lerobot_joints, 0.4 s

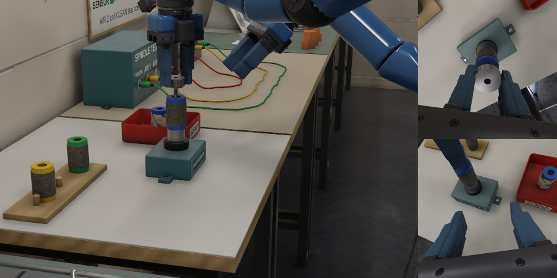R joints 33 -12 138 34 -93 141, 429 -295 190, 67 22 -71, 31 -95 0, 62. L joints -43 53 51 0 -104 167, 541 -214 183, 0 0 -100, -82 -57 0, 34. Torso joints 711. Camera 410 1070 490, 5 -95 -32, -100 -5 0
{"right_j1.pos": 33.0, "right_j2.pos": -12.5, "right_j3.pos": 138.2, "right_j4.pos": 33.5, "right_j5.pos": -93.1, "right_j6.pos": 140.9, "right_grip.pos": 66, "left_j1.pos": -42.9, "left_j2.pos": 53.2, "left_j3.pos": 50.6, "left_j4.pos": 0.1, "left_j5.pos": -103.6, "left_j6.pos": 167.5, "left_grip.pos": 37, "t1.pos": 710.9}

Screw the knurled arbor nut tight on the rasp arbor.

{"right_j1.pos": 33.0, "right_j2.pos": -12.5, "right_j3.pos": 138.2, "right_j4.pos": 33.6, "right_j5.pos": -93.1, "right_j6.pos": 140.9, "right_grip.pos": 66, "left_j1.pos": -42.8, "left_j2.pos": 53.0, "left_j3.pos": 48.0, "left_j4.pos": 0.3, "left_j5.pos": -100.9, "left_j6.pos": 165.4, "left_grip.pos": 25, "t1.pos": 711.0}
